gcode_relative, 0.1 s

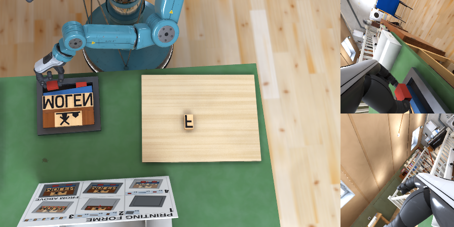R 550 -10 529, 64 77 1, 77 -64 1, 96, tips 15 -12 123, 21 106 124, 4 106 125. L 556 19 62, 36 24 -90, -56 83 -1, 19, tips 16 -23 124, 15 -68 125, 6 -44 63. Base. Camera 906 518 1492, -29 -7 -96, -42 91 6

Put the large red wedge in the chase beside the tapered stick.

T2 G91 G1 X0.0 Y0.0 Z0.0 A0.0 B0.0 C0.0 S3.3
